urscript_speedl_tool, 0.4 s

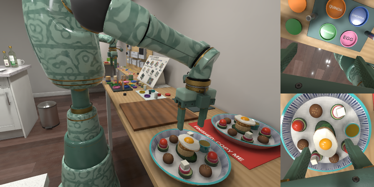R 169 237 401, 0 100 1, 96 0 28, 66. L -230 165 1241, 0 100 0, 44 0 -90, 110. Base. Camera 357, 1 32 95, 100 -2 0

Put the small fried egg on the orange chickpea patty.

speedl(in_tool([0.220, 0.146, -0.073, 0.01, 0.00, 0.00]), a=5) # right
rq_move(76) # right
speedl(in_tool([0.000, 0.000, 0.000, 0.00, 0.00, 0.00]), a=5) # left
rq_move(0) # left
set_base([0.000, 0.000, 0.000])
